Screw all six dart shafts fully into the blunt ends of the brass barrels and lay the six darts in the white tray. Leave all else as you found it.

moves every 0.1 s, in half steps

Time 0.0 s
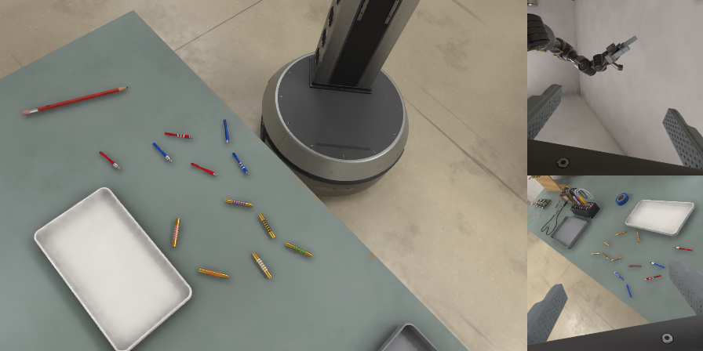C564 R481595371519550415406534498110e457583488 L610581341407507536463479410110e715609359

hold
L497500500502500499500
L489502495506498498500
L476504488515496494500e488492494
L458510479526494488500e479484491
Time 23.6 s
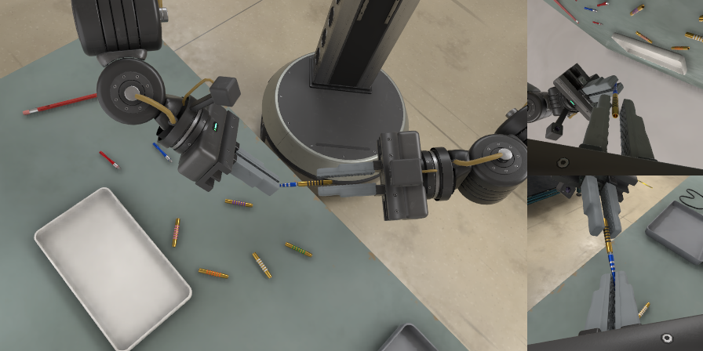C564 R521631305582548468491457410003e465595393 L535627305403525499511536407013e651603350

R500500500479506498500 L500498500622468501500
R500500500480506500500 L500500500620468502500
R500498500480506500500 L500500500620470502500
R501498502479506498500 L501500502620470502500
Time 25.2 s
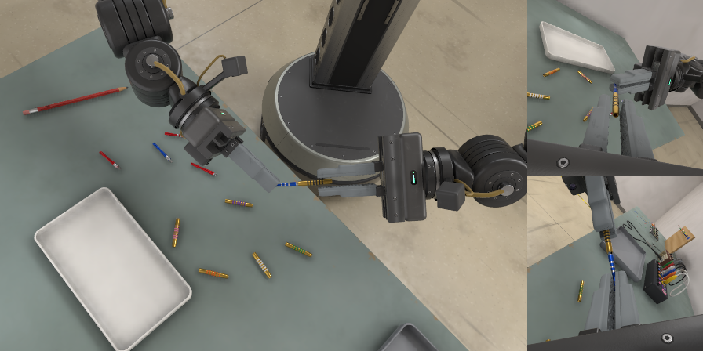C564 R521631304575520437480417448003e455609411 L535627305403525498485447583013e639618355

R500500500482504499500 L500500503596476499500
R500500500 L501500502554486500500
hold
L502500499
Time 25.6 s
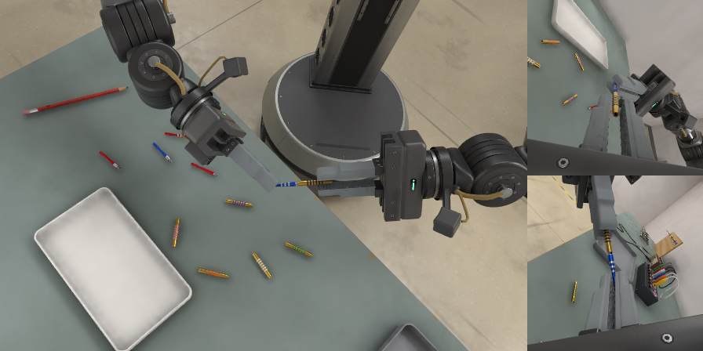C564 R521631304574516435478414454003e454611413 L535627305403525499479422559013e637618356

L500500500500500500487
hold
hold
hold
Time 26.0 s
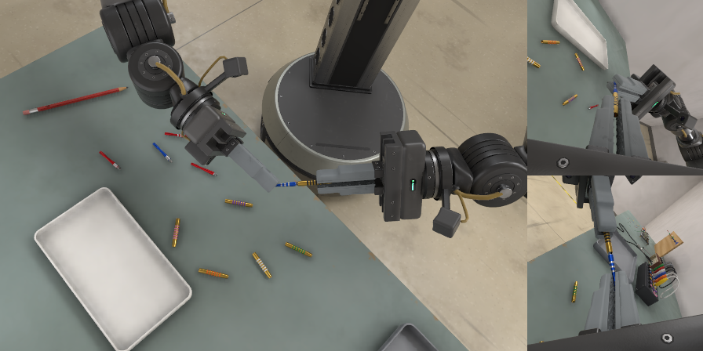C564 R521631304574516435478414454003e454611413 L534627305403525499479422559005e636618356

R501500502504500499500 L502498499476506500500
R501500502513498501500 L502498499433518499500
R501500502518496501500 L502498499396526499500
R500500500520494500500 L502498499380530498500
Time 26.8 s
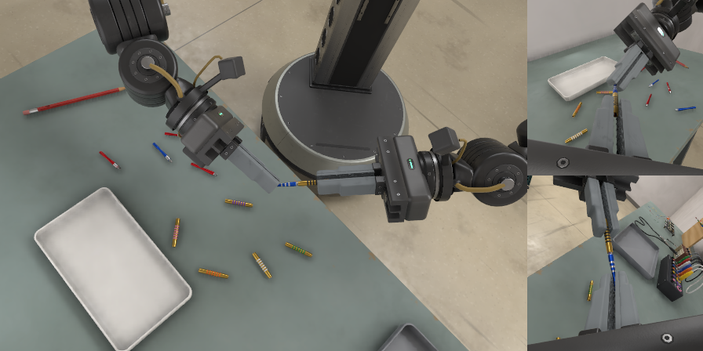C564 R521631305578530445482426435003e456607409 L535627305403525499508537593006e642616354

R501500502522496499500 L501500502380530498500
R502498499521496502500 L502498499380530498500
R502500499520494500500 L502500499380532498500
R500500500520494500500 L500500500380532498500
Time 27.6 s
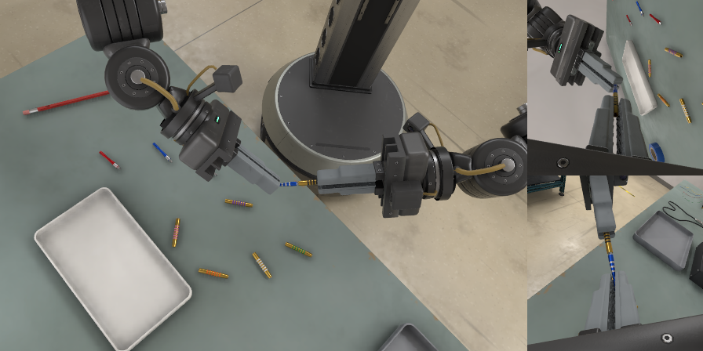C564 R521631305581544460488447416003e460600400 L535627305403525499523586454006e650609351

R500500500522494499500 L500502500379532497500
R500498500520494500500 L500500500378530499500
R503498500520494500500 L503500500381532500500
R503498500520496500500 L503500500380532498500
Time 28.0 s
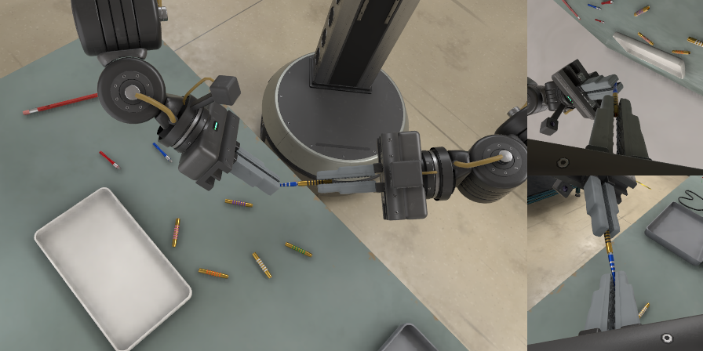C564 R521631305582549470491460409003e464596394 L535627305403524499507523403006e651604350

R500500500520496500500 L500500500380530498500
R498500501520494500500 L500502500380530498500
R500500500522494499500 L500500500380532498500
R500498500522494499500 L502500499379532497500
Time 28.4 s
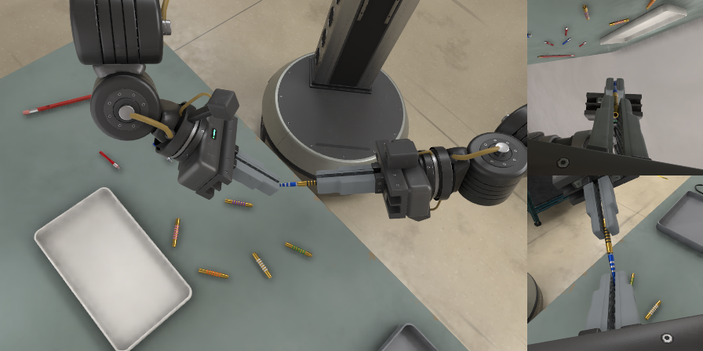C564 R521631305583552479494471404003e470591387 L534627305403525498490454412006e650599350

R501498502520496500500 L502500499380532498500
R501498502520496500500 L500500500380530498500
R501500502517496500500 L501500502406524499500
R500498500 L500500500447514499500
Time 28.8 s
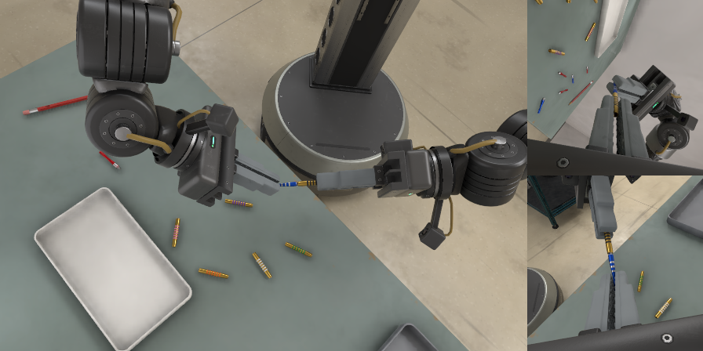C564 R521631305583555489497485401003e478586381 L535627305403525498476406476006e648594351

hold
L500500500
hold
L501500502500500500510
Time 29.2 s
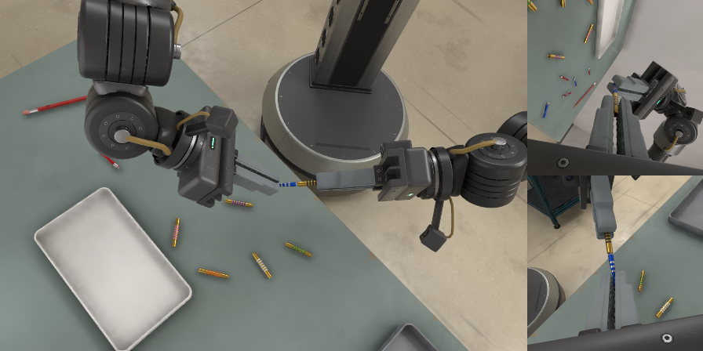C564 R521631305583555490497485401003e479586380 L534627305403525499476405479006e647595352

L503500500500500500507
hold
hold
L498500501507498500500e494496502
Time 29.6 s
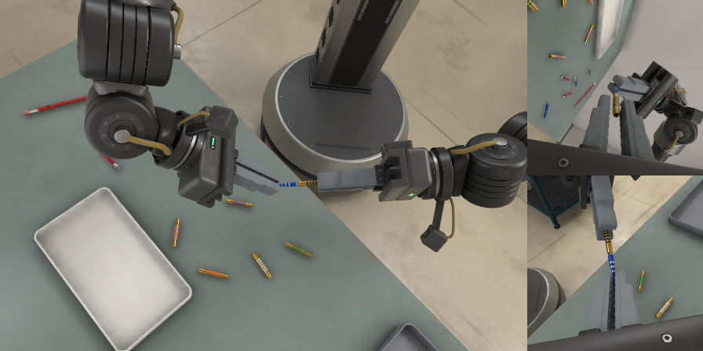C564 R521631305583555490497485401003e479586380 L535627305403525499476405479013e647594352

R501500502493502500500 L500500500544488500500
R501500502484504499500 L500498500587476501500
R500500500480506500500 L501498502614470501500
R500500500479506498500 L500500503622468501500
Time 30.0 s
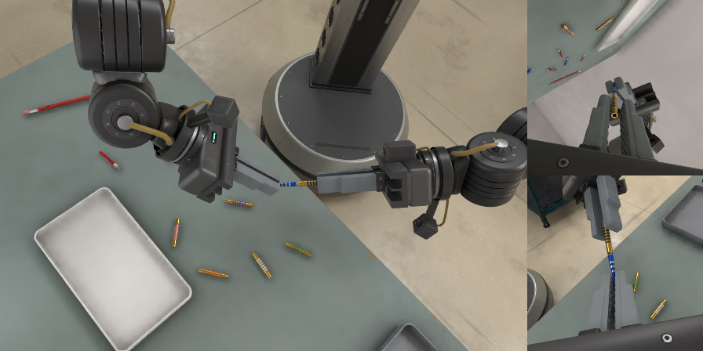C564 R521631305583553482495476403003e474589384 L535627305403525498484433428013e649596351

R500498500477506499500 L501500502623470502500
R500498500477504499500 L502500499620468502500
R500498500478506501500 L502498499620468502500
R500500500480506500500 L500498500620468502500
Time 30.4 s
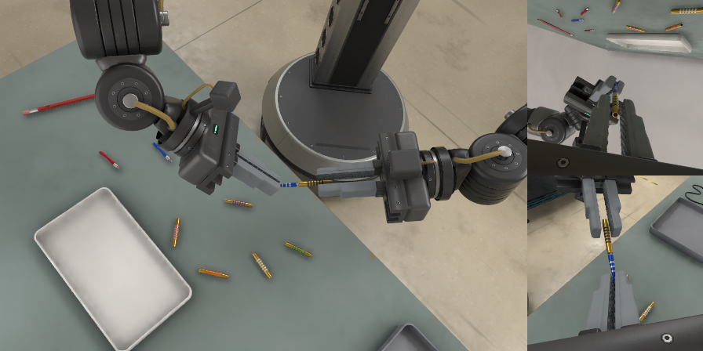C564 R521631305582550472492462408003e467594391 L535627305403525498503506400013e651601350

R500498500480506500500 L500500500620468502500
R500500500479504498500 L500498500622468501500
R500498500479504498500 L500500500622470501500
R498500501480506500500 L501500502620470502500
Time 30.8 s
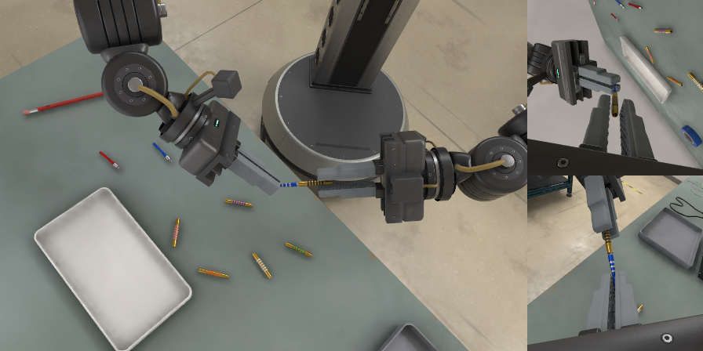C564 R521631305581545463488450414003e462599397 L535627305403525499521576439013e651607350

R500498500480506500500 L500500503620470502500
R501500502479506498500 L501498502620468502500
R501500502479506498500 L500498500622468501500
R500500500480506500500 L500500500619470500500
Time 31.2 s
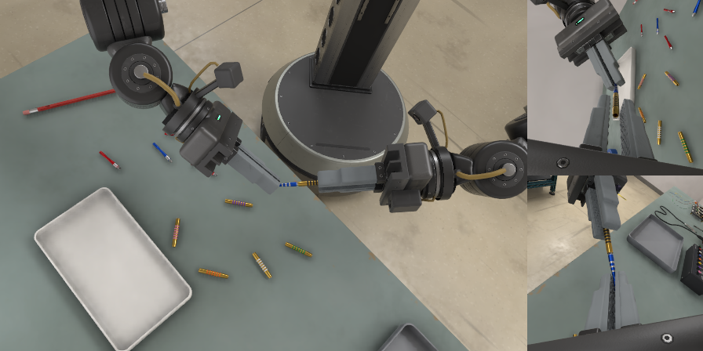C564 R521631305580539453485438423003e459603403 L535627305403525498524595518013e649612351

R500498500478504501500 L500500500619470500500
R500500500478504501500 L500500500620470502500
R500498500479506498500 L500500500622468501500
R501498502479506498500 L498500501622470501500
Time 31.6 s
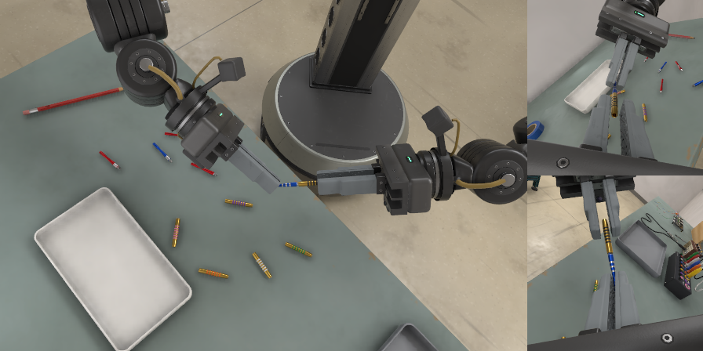C564 R521631304578532446482428433003e457606407 L535627305403525498512551585013e644616353

R500500500479506498500 L500500500620470502500
R500500500478506501500 L500498500620468502500
R500500500478504501500 L501500502622468501500
R501498502480504500500 L501498502619470500500
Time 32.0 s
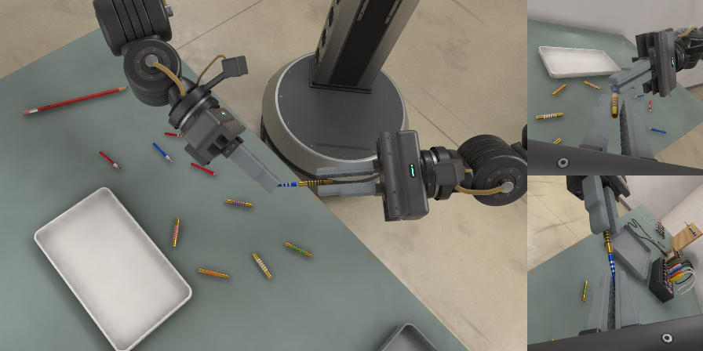C564 R521631305576524439480419444003e455609410 L535627305403525498491474596013e640618355

R500498500479506498500 L500500500620470502500
R500500500480506500500 L500500500614472501500
R500500500487504499500 L500502500574480500500
L501498502533492501500
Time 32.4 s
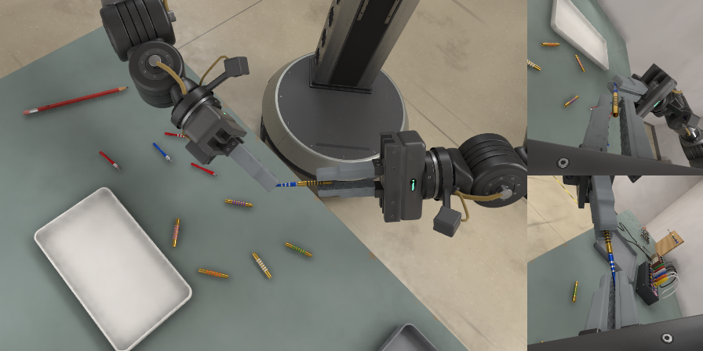C564 R521631304574516435478414454003e454612413 L534627305403525498479423560013e636618356

L501498502506498501500
L502498499500500500487
hold
hold
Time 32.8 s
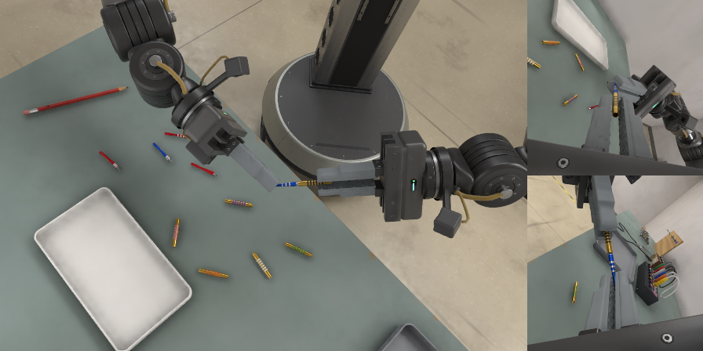C564 R521631304574516435478414454003e454612413 L535627305403525498479422559006e636618356

hold
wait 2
L500500500493502500500
R501500502507498500500 L500500500456512500500
R501500502514496499500 L500500500413522499500
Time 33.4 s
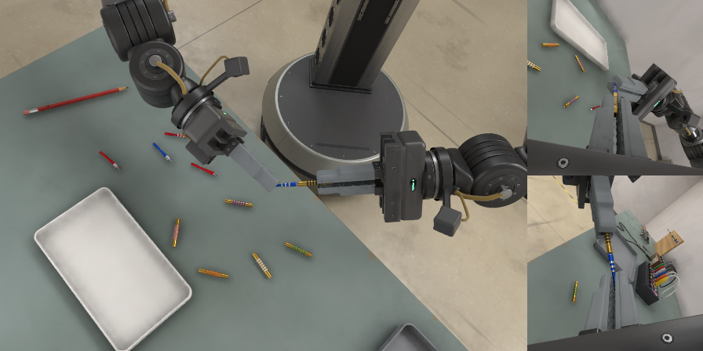C564 R521631304574517435478415453003e454612413 L534627305403525499480428566005e636618356

R503500500520494500500 L501498502386530499500
R503500500520494500500 L503498500378530499500
R502498499520494500500 L500498500377532498500
R500500500522494499500 L500498500377532498500
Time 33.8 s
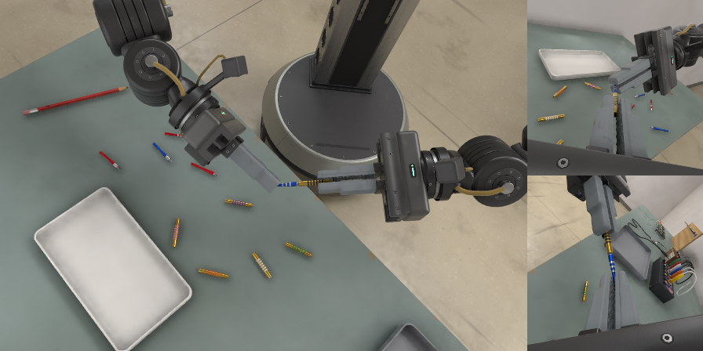C564 R521631305577526441481422441003e455609410 L535627305403525498498497600005e641618354

R500498500522494499500 L500498500380530498500
R501500502523496501500 L501500502380530498500
R503500500521496502500 L503500500380530498500e529484486
R501498502520496500500 L501500502380532498500
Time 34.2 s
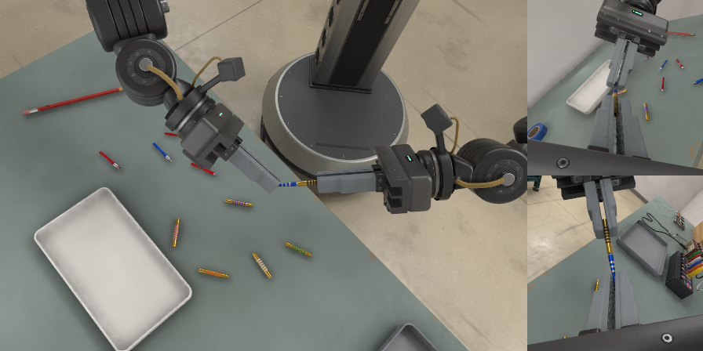C564 R521631305578534448483431429003e457606406 L535627305403525498516570570005e645615353

R500500500520494500500 L500500500377532498500
R500500500520494500500 L500500500380530498500
R502500499520494500500 L500500500380530498500
R503498500520496500500 L502500499380530498500
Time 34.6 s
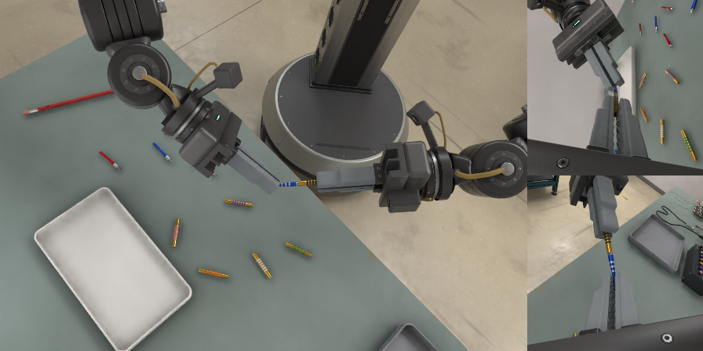C564 R521631305580541457486442420003e459603401 L535627305403525498525597493005e649611351

R501498502520496500500 L500500500380532498500
R501498502520496500500 L500500500380532498500
R500498500522494499500 L500500500380530498500
R502500499522494499500 L500500500380530498500
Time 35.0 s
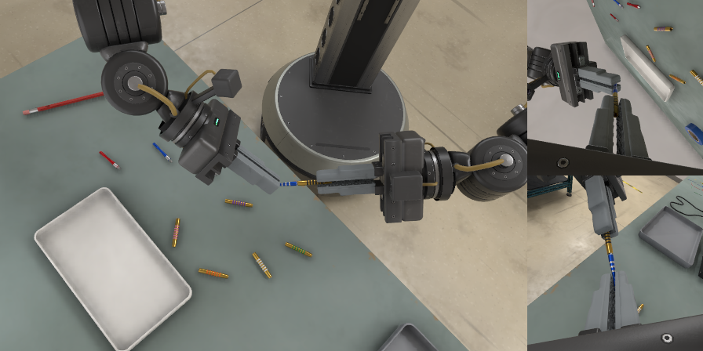C564 R521631305581547465489453412003e463599396 L534627305403525498516559421006e651606350

R502498499520494500500 L502500499380530498500
R503500500520496500500 L501500502380532498500
R501500502520496500500 L501500502379532497500
R500500500522494499500 L500500500379532497500
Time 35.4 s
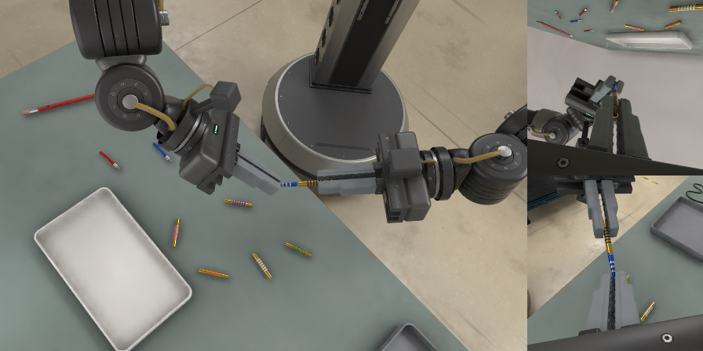C564 R521631305582551475492466406003e468594390 L535627305403525498498483401006e651600350

R500500500522494499500 L500500500380532498500
R500500500520494500500 L500500500380532498500
R501500502520496500500 L502500499378532499500
R501498502520496500500 L500500500386530499500
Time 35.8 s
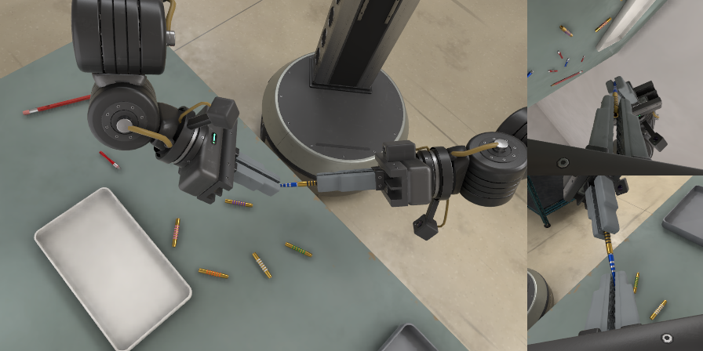C564 R521631305583554485496479402003e475588383 L535627305403525498480418447006e648596351

L500500500426520500500
R500498500506498501500 L500500500467508499500
hold
hold
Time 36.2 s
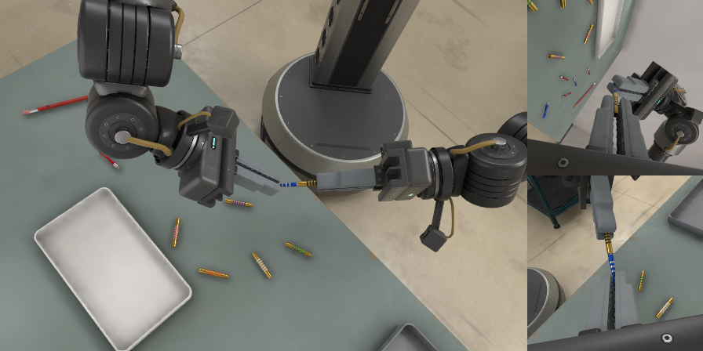C564 R521631305583555490497485401003e479586379 L535627305403525499476405479006e647594352

hold
L502500499500500500510
L502500499500500500507
hold
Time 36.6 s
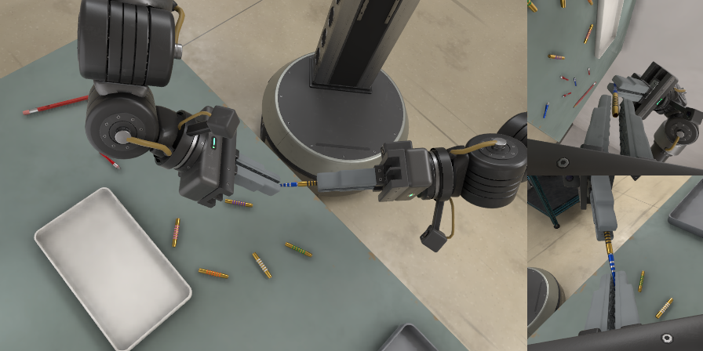C564 R521631305583555490497485401003e479586379 L535627305403525499476405479016e647594352

hold
R500500500496500501500 L500500503524494500500
R502500499487502499500 L500500503567482501500
R501500502482504499500 L501500502604472501500
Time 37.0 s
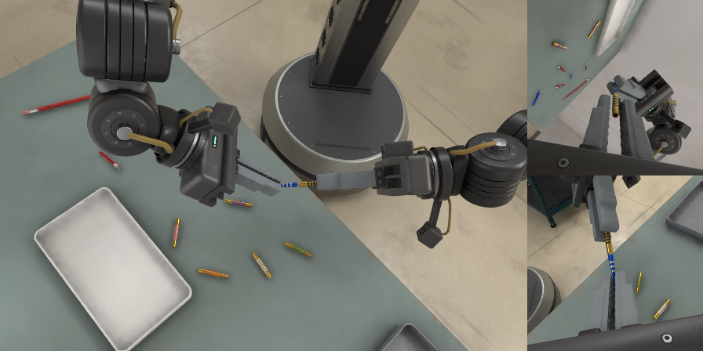C564 R522631305583554486497480402003e477587381 L535627305403525498479415453013e648595351

R498500501480506500500 L500498500617470501500
R498498501480506500500 L500498500620470502500
R500498500479506498500 L500500500620470502500
R500498500479506498500 L503500500622468501500
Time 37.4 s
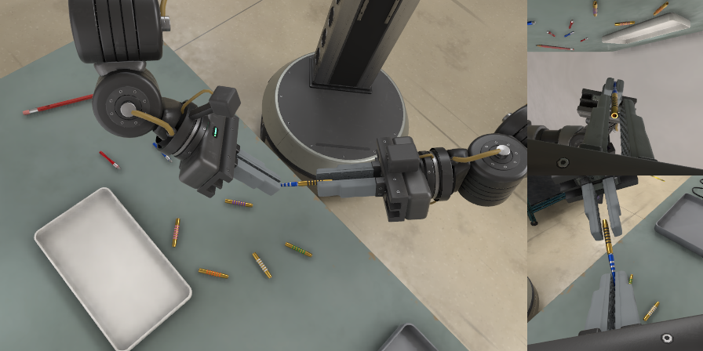C564 R521631305583552477494469405003e469593388 L535627305403525499493467406013e650600350

R500498500479506498500 L501498502622468501500
R500498500478506501500 L501498502622468501500
R500500500478506501500 L500498500620468502500
R500498500480506500500 L500500500619470500500
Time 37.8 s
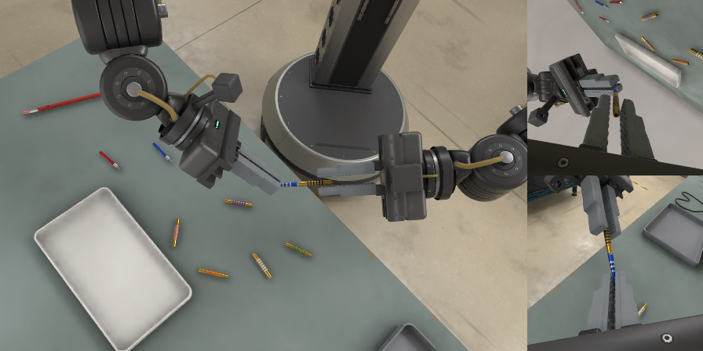C564 R521631305581547466489454412003e464598395 L535627305403525498516554417013e651605350

R500498500479506498500 L500500500620470502500
R500498500479504498500 L500500500620470502500
R500500500479504498500 L500500500622468501500e491520504
R501500502480504500500 L500498500622468501500
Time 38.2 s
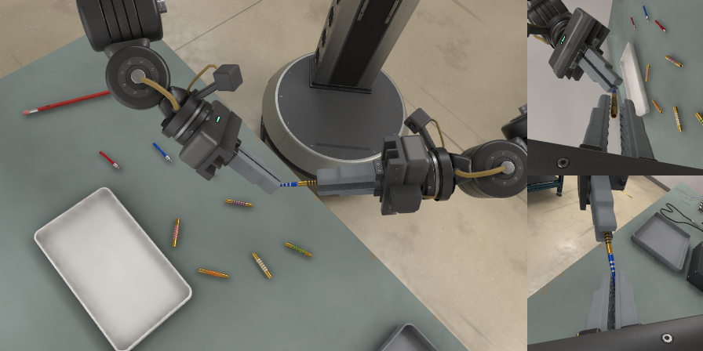C564 R521631305580541457486443419003e460602400 L535627305403525498525596486013e649610351

R501500502480506500500 L501498502619470500500
R500498500478506501500 L501500502620470502500
R500500500477506499500 L500500500620470502500
R500500500479506498500 L500500500622468501500
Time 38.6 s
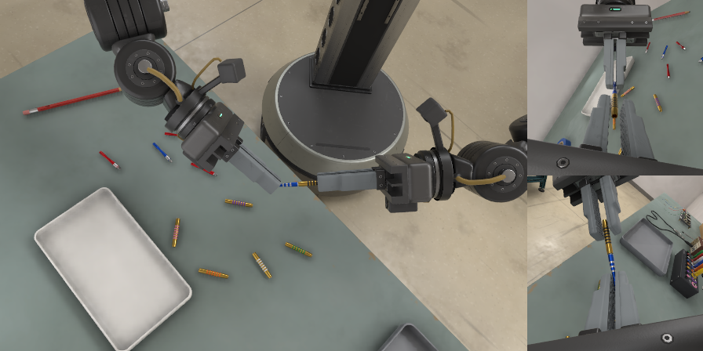C564 R521631305578534449483432429003e457606405 L535627305403525498518575564013e646614352

R500500500479506498500 L500500500622468501500
R500498500480504500500 L500500503620470502500
R500500500478504501500e492510520 L500500500620470502500
R501498502478506501500 L500498500622470501500
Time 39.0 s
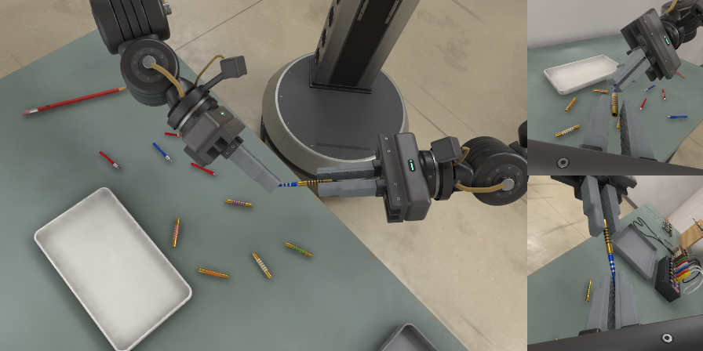C564 R521631304577527442481422440003e456609409 L535627305403525498499504600013e642617354

R501500502479506498500 L500500500622470501500
R501498502479506498500 L501500502620470502500
R500500500479504498500 L501500502620468502500
R502500499483504500500 L500500500597476501500
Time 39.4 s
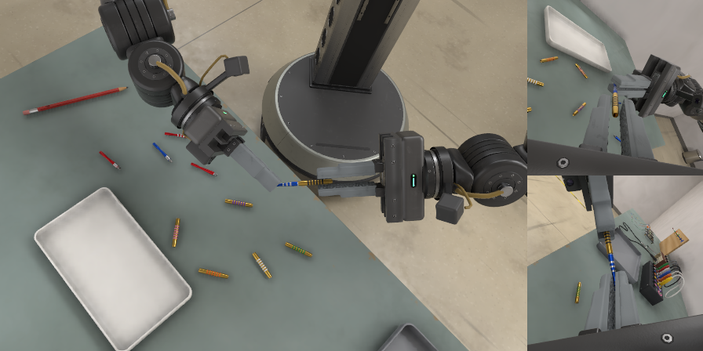C564 R521630305575518436479415452003e454611412 L535627305403525498481431570013e638619356

R500500500 L500500500554486500500
hold
hold
L502498499498500501487
hold
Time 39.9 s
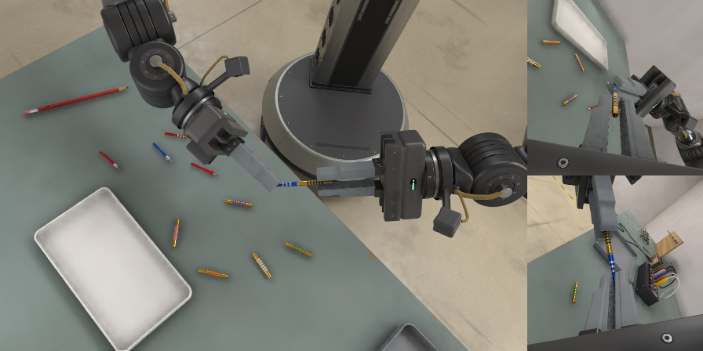C564 R521631305574516435478414454003e454612413 L535627305403525498479422559013e636618356

hold
L501500502
hold
hold
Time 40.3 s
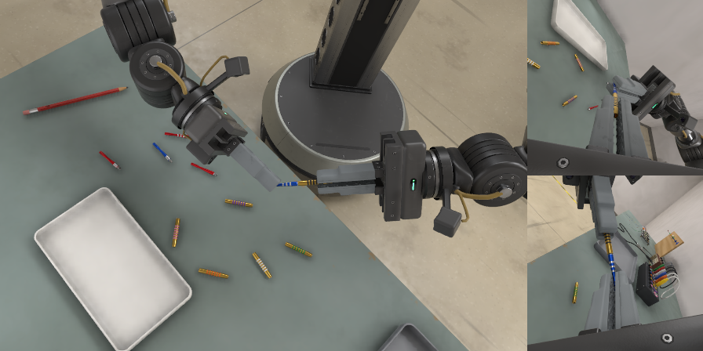C564 R521631305574516435478414454003e454612413 L535627305403525498479422559005e637619356

R500498500504500499500 L500500500476508498500
R500500500512498499500 L500500500432518498500
R500498500517496500500 L500498500397526498500
R503500500520494500500 L503500500380530498500
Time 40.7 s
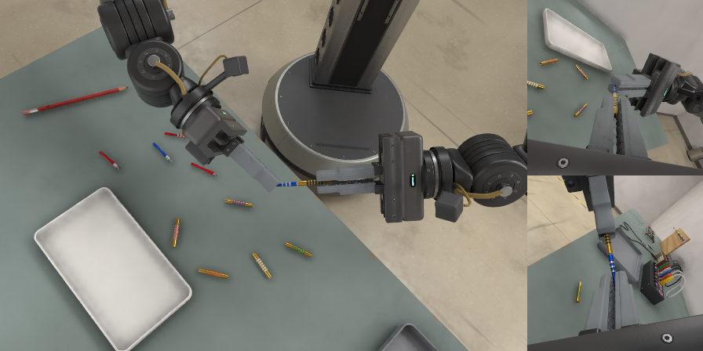C564 R521631305575520437479417448003e455611412 L534627305403525498485449585005e638618355

R503498500520494500500 L503500500380532498500
R501500502520494500500 L503500500379532497500
R500498500520496500500 L500500500379530497500
R500500500522496499500 L500500500377530498500
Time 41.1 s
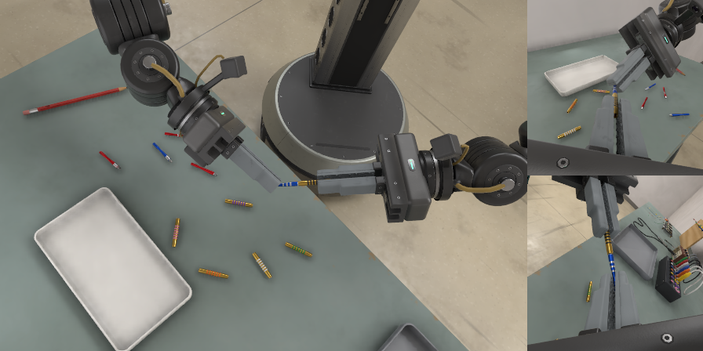C564 R521631305577529444482425437003e456608409 L535627305403525498505527596005e642617354

R500500500522496499500 L502500499380530498500
R500498500520494500500 L502500499380532498500
R500498500520494500500 L500500500380532498500
R501500502520494500500 L501500502380530498500
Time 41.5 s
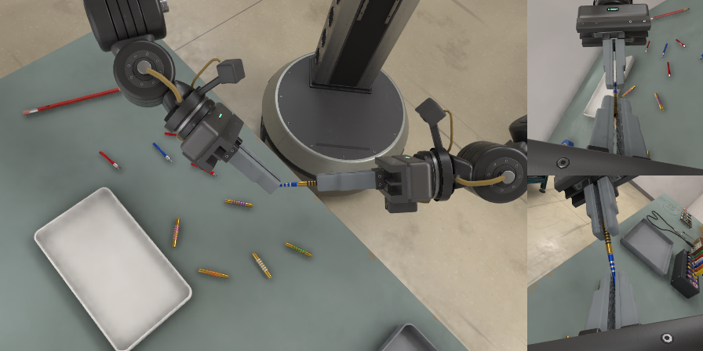C564 R521631305579536450484433427003e458605404 L534627305403525499520582553005e646614352

R501500502522496499500 L501500502380530498500
R501500502522496499500 L503500500380530498500
R500498500520496500500 L502498499377532498500
R500498500520494500500 L500500500377532498500
